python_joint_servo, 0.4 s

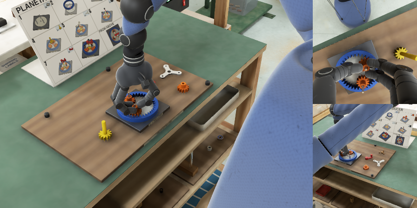R joints 115 22 -114 124 -64 12 120, 589 -7 55, -1 3 -100, 34 94 3, 6, tips 0 -16 158, 15 13 160, -15 11 160. Torso joints 616. Camera -186 630 927, 55 -52 -65, -69 -72 -2
arm.servo_j([2.013, 0.384, -1.983, 2.164, -1.121, 0.207, 2.089])
arm.gripper.move(0.006)
arm.move_thumb(0.000, -0.016, 0.158)
arm.move_index(0.015, 0.013, 0.160)
arm.move_middle(-0.015, 0.011, 0.160)
torso.move(0.616)

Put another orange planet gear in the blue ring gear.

arm.servo_j([2.010, 0.379, -2.000, 2.165, -1.105, 0.193, 2.091])
arm.gripper.move(0.002)
arm.move_thumb(0.000, -0.014, 0.157)
arm.move_index(0.015, 0.012, 0.159)
arm.move_middle(-0.015, 0.010, 0.159)
